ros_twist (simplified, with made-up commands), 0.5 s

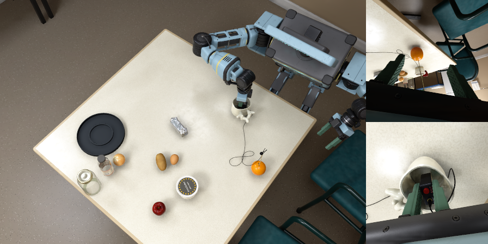R 420 -173 83, -1 0 -100, -93 -36 1, 21. L 464 270 210, 60 -30 -74, 70 64 31, 80. Base. Camera 1403 190 1680, -39 -30 -87, -57 82 -3

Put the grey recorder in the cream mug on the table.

right_twist: {linear: {x: -0.001, y: 0.000, z: -0.037}, angular: {x: 0.00, y: 0.00, z: 0.00}}
right_gripper: {position: 0.000}
left_twist: {linear: {x: 0.000, y: 0.000, z: 0.000}, angular: {x: 0.00, y: 0.00, z: 0.00}}
left_gripper: {position: 0.080}
cmd_vel: {linear: {x: 0.000, y: 0.000}, angular: {z: 0.000}}
